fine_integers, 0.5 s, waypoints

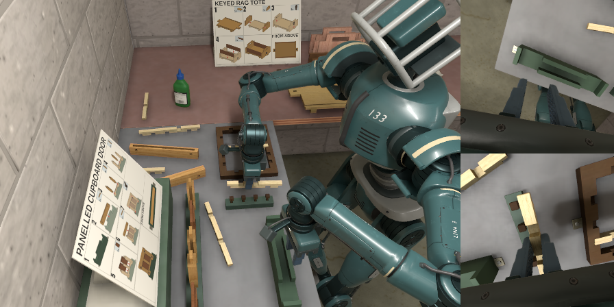R 400 -83 933, 3 -4 -100, -20 -98 3, 14. L 395 262 1060, 0 0 -100, 0 -100 0, 32. Base. Camera 670 714 1871, -18 -70 -69, -97 25 1
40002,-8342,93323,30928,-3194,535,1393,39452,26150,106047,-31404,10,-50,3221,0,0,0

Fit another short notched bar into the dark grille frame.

37805,-22102,90446,30286,-2643,946,0,39442,26136,106031,-31422,-4,-7,3222,-57,31,-2
